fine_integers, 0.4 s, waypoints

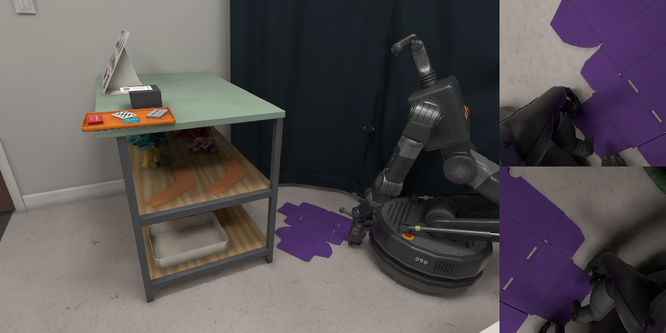R 330 -49 31, 2 70 -72, -3 -72 -70, 40, tips 15 9 116, 15 84 115, 6 44 75, -10 40 66, -22 39 60. L 332 50 31, -2 -70 -71, -2 -71 70, 40, tips 15 -9 116, 15 -84 115, 6 -43 74, -10 -40 66, -21 -39 60. Base. Camera 93 1531 1148, 49 -75 -44, -83 -56 2
32982,-4881,3080,-23715,440,-112,3974,1513,938,11554,1454,8435,11530,606,4388,7468,-973,4047,6580,-2162,3941,5963,33226,4976,3110,23651,-321,-107,3955,1517,-939,11554,1471,-8448,11534,598,-4339,7442,-980,-4046,6577,-2149,-3916,5959,0,0,0

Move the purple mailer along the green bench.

32869,-3932,3541,-23372,375,-114,3968,1521,942,11556,1553,8446,11775,595,4358,7420,-976,4060,6584,-2110,3862,5883,33128,4310,3603,23385,-355,-121,3987,1465,-967,11514,1571,-8521,11739,589,-4346,7387,-986,-4057,6535,-2110,-3920,5923,-2,-5,-2
